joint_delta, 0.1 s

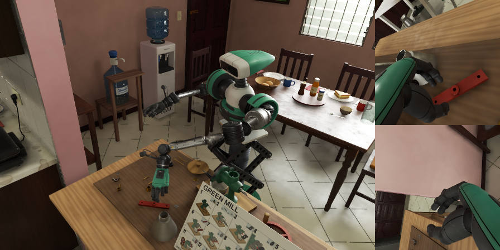R joints -15 57 12 130 26 -35 146, 524 -289 183, 74 67 -5, 56 -66 -50, 26, tips 15 26 125, 23 67 125, 6 68 125, -10 40 66, -22 39 59. L joints 102 28 -116 59 68 -73 96, 678 296 74, -1 0 -100, -55 -84 0, 39, tips 15 -20 124, 24 -74 126, 6 -74 125, -10 -40 66, -22 -39 60. Torso joints 247. Base. Camera 981 1163 1026, -39 -76 -52, -90 44 4

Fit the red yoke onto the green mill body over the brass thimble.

R500499500500499501500500t500500500m500500500r500500500l500500500 L464459485425512545489500t500500500i500500500m500500500r500500500l500500500 B500500500
